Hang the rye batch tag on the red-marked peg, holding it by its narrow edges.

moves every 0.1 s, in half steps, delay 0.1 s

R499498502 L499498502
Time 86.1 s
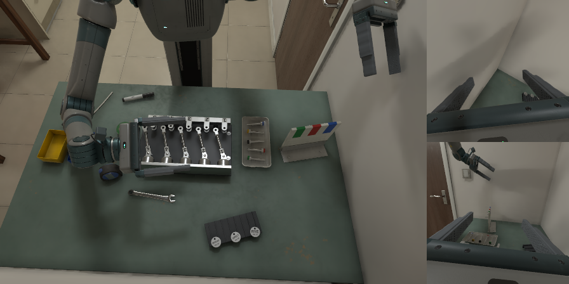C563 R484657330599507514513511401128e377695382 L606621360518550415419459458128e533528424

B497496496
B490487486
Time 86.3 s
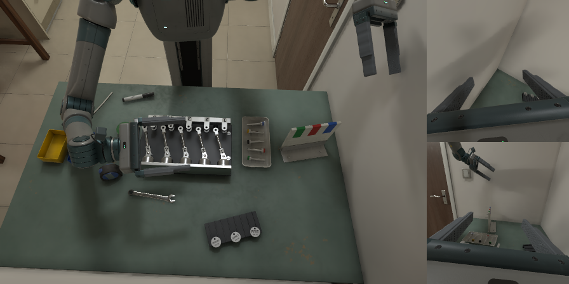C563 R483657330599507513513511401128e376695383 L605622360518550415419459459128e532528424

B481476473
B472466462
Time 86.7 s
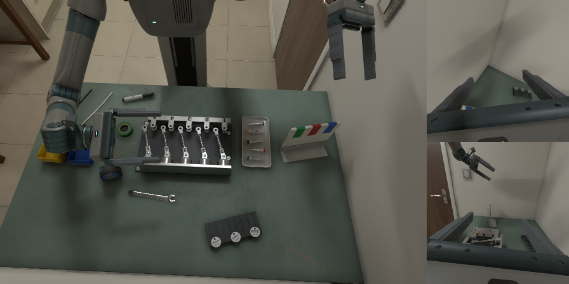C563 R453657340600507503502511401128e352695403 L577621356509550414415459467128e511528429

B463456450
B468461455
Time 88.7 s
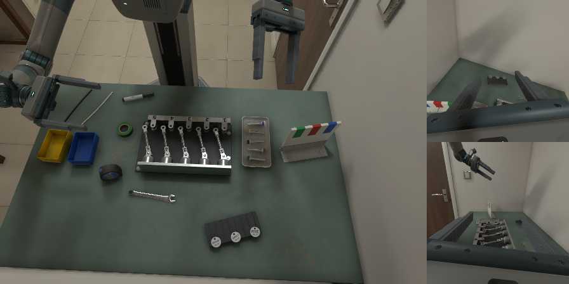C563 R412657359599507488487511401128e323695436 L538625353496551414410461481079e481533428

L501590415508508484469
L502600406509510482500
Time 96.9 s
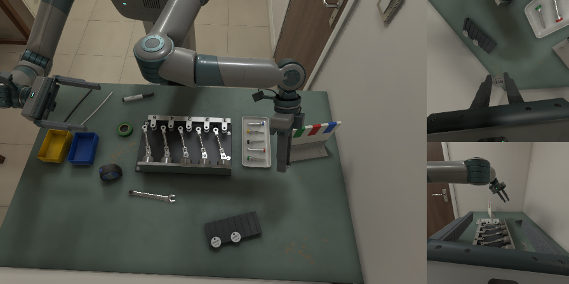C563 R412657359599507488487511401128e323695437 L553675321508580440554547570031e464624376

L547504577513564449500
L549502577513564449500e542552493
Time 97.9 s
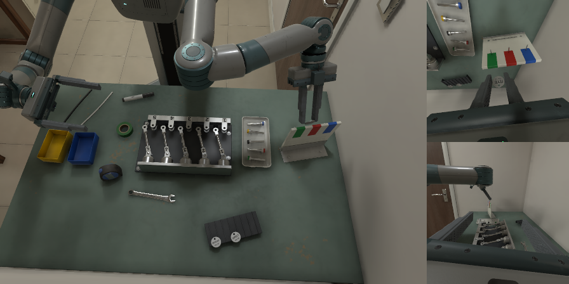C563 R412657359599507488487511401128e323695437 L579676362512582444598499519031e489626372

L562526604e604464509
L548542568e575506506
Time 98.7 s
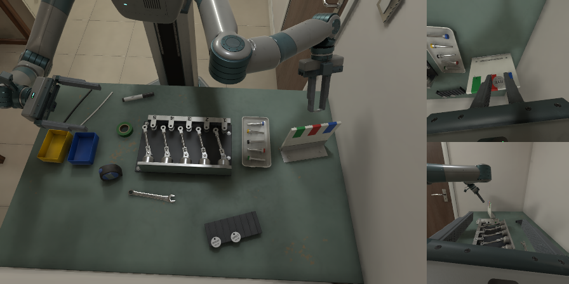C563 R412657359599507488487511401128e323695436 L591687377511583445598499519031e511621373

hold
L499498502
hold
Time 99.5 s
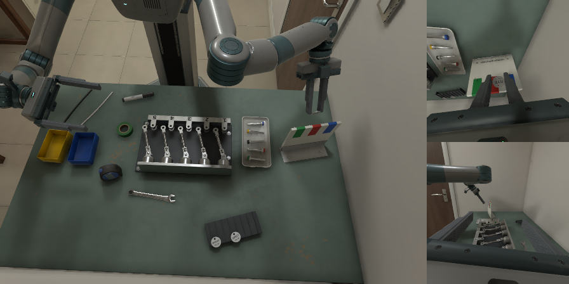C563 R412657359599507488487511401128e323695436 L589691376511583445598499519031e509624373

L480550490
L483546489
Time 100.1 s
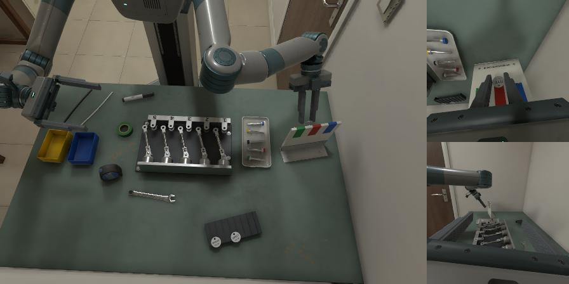C563 R412657359599507488487511401128e323695436 L586701373512583445598499520031e505630372

hold
hold
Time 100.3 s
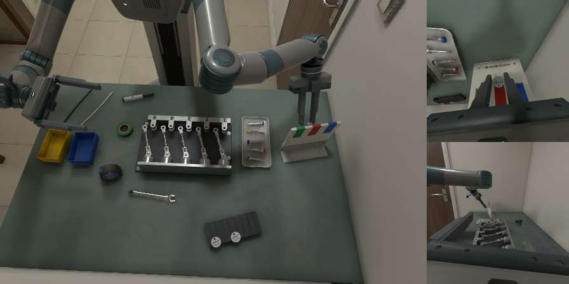C563 R412657359599507488487511401128e323695436 L586701372511583445598499519031e505630372

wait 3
L500498500
L501498498e500492500
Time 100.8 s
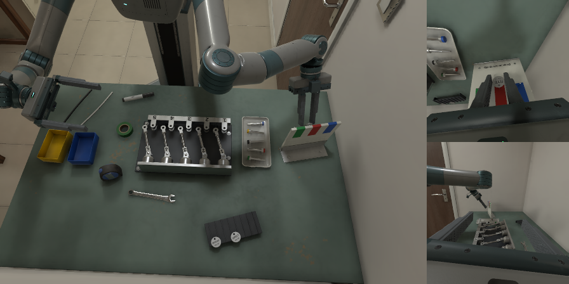C563 R412657359599507488487511401128e323695436 L586701372511583445598499520031e504630372

Re505500498 L501498496e498494499
L501498496
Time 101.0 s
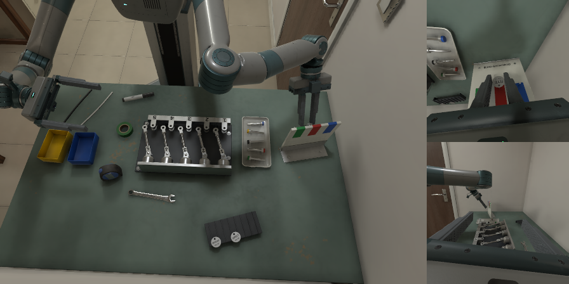C563 R412657359599507488487511401128e322696436 L586701371511583445598499519031e505630372

L500498494
L500500494
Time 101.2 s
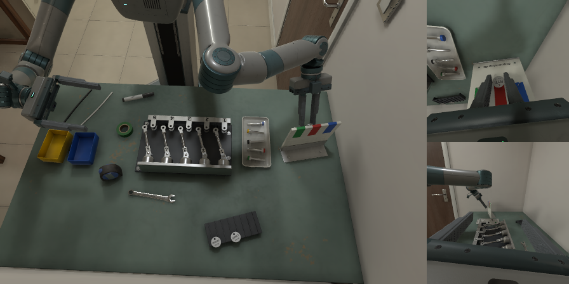C563 R412657359599507488487511401128e323695437 L587701371511583445598499520031e505629372

L502500490
L501500487
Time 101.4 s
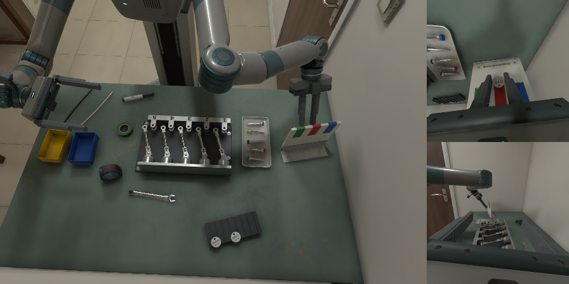C563 R412657359599507488487511401128e323695437 L587702370511583445598499520031e504630372

L501500486
L501500486
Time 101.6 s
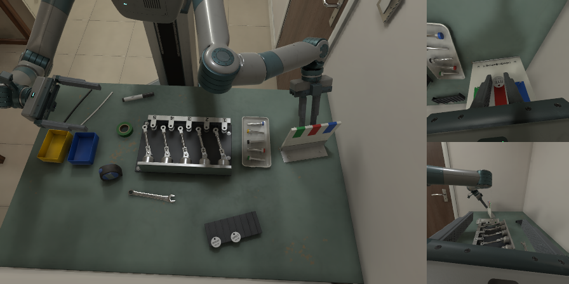C563 R412657359599507488487511401128e323695437 L587702368511583445598499519031e504630372

L503500488
L503500493
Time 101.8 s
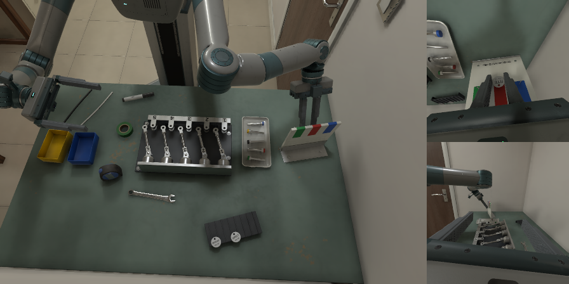C563 R412657359599507488487511401128e323695437 L587702367511583445598499520031e503630372

L501500496
hold
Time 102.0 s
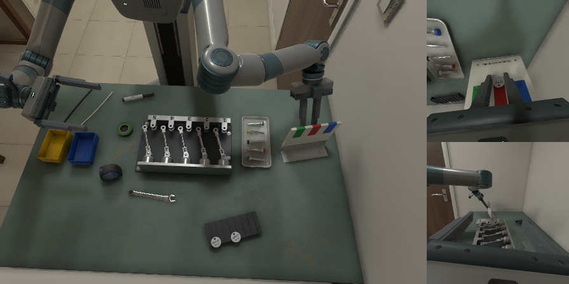C563 R412657359599507488487511401128e323695437 L587702367511583445598499519031e503630372

hold
hold
L499496502500500500525
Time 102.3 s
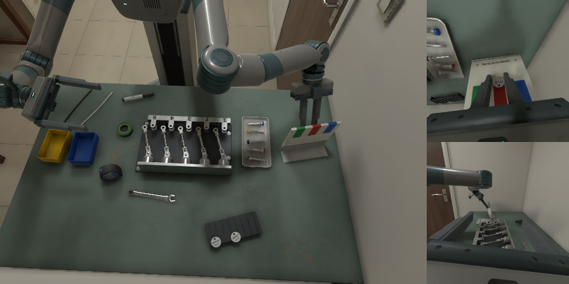C563 R412657359599507488487511401128e323695437 L587702366511583445598499520031e503630372

hold
hold
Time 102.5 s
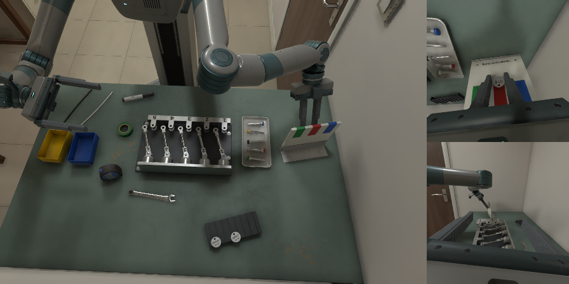C563 R412657359599507488487511401128e323695437 L587702366511583445598499520056e503630372

L499498502
hold
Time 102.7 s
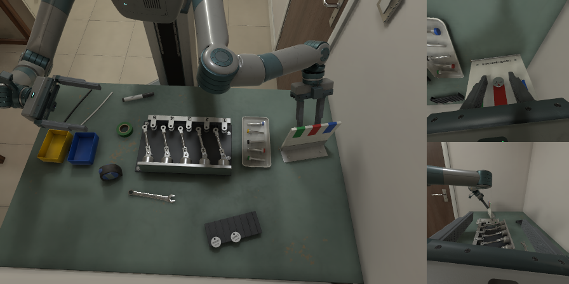C563 R412657359599507488487511401128e323695437 L587702366511583445598499519056e503630372

hold
L498496510
L496494522
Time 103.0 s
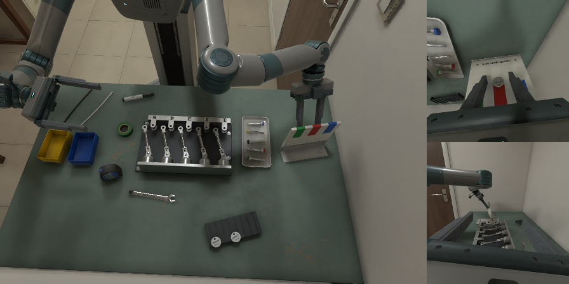C563 R412657359599507488487511401128e323695437 L587702366511583445598499519056e503630372

L494484538
L490468554
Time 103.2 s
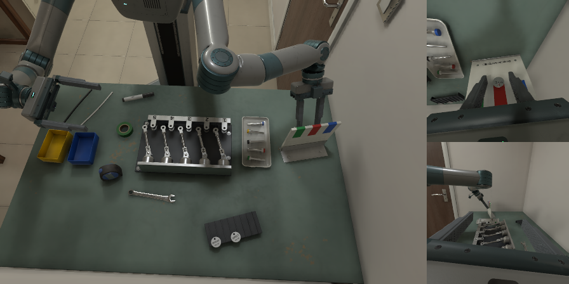C563 R412657359599507488487511401128e323695437 L587702368511583445598499520056e504630372

L487448560e511470500
L488430553e510454502
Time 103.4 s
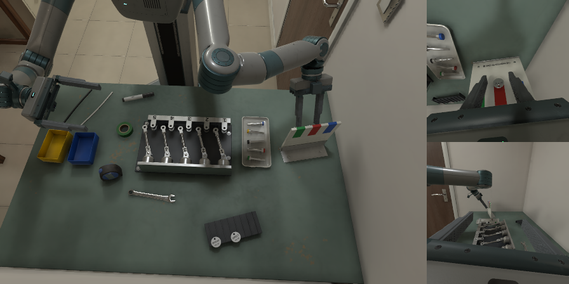C563 R412657359599507488487511401128e323695437 L586699373512583445598499520056e505628372

L491426539
L494436528
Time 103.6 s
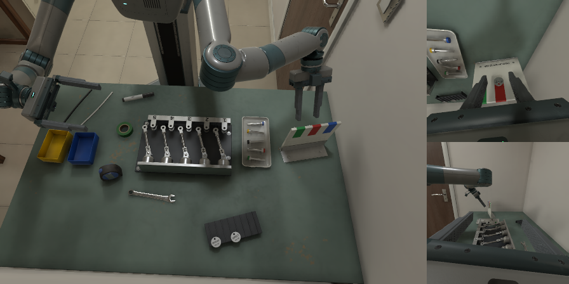C563 R412657359599507488487511401128e323695437 L586695376512583445598499520056e506626372

L496456516
L499476508
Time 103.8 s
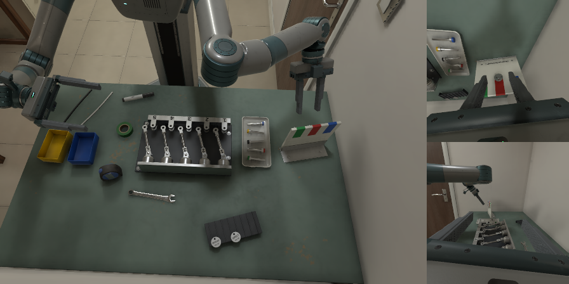C563 R412657359599507488487511401128e323695437 L585688379512583445598499520056e506621372

hold
hold
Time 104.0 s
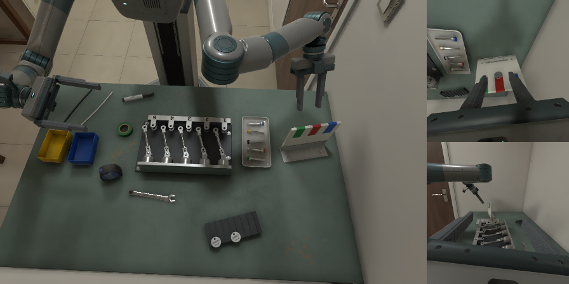C563 R412657359599507488487511401128e323695437 L585687379512583445598499520056e506620372

hold
hold
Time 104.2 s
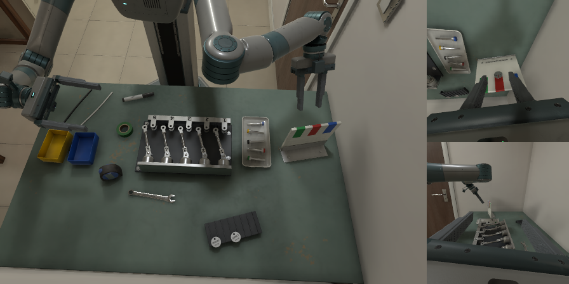C563 R412657359599507488487511401128e323695437 L585687379511583445598499519056e507620372

hold
hold
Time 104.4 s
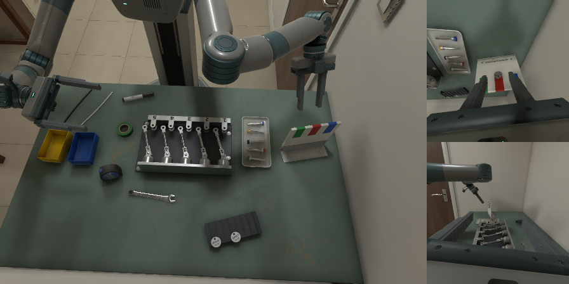C563 R412657359599507488487511401128e323695437 L585687379511583445598499519056e507620372

hold
hold
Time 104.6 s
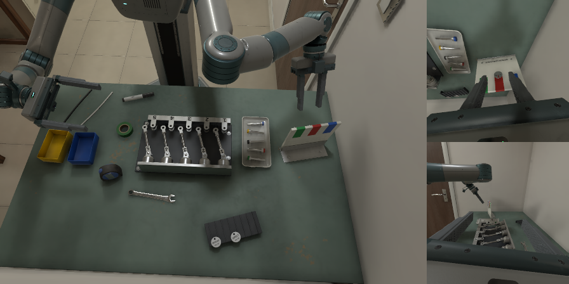C563 R412657359599507488487511401128e323695437 L585687379511583445598499519056e507620372

hold
hold
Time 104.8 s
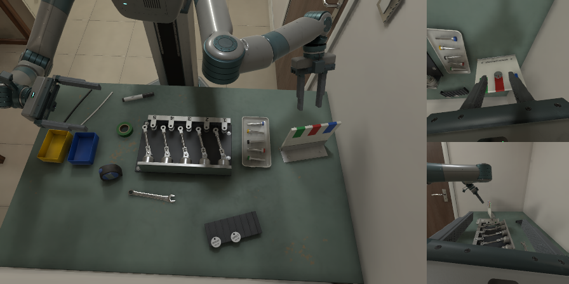C563 R412657359599507488487511401128e323695437 L585687379511583445598499519056e507620372

done
